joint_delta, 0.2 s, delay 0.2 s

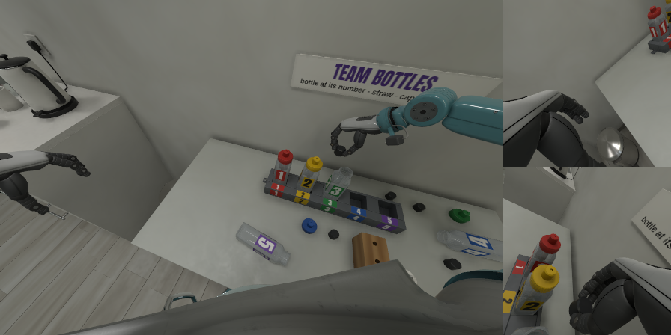R joints 111 83 -116 111 91 -42 1, 456 -366 232, -2 5 -100, 90 45 0, 23, tips 16 26 124, 21 63 125, 4 65 125. L joints 113 96 -104 125 88 -57 5, 397 373 293, 0 0 -100, -90 43 0, 85, tips 15 3 124, 21 -97 125, 4 -97 125. Torso joints 353. Base. Camera 127 -13 623, 61 -11 -78, -18 -98 0

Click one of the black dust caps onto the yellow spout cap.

R538447487612374476679485t501517495i499490497m501494498 L501500501501500499500499t500500500i500500500m500499500 T499
